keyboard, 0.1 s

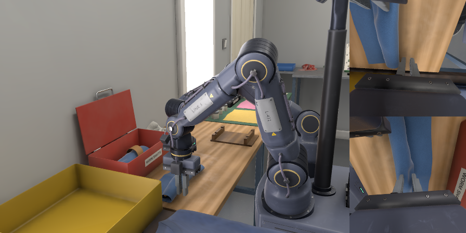R 2 510 1065, 0 100 0, -89 1 46, 21. L 6 523 936, 0 100 0, 89 0 -46, 11. Camera 560, -1 28 96, 100 4 0

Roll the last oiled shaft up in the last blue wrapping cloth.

R> a4 w2 x1 L> f4
